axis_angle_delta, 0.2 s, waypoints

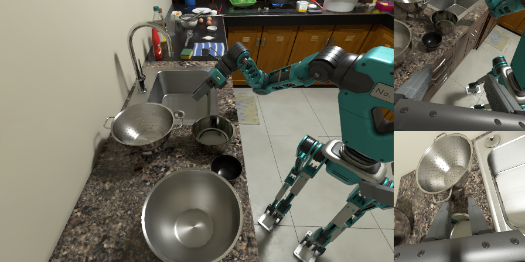R 352 -531 187, 67 -33 -66, -65 -69 -32, 32. L 367 36 280, -20 -75 -63, -96 29 -4, 94. Camera 773 -52 639, -46 -53 -71, -74 68 -3

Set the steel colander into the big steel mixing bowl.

right position: 1.2 -1.4 -0.8; rotation: 0.47 0.03 -0.88 9.1
left position: 0.0 0.0 0.0
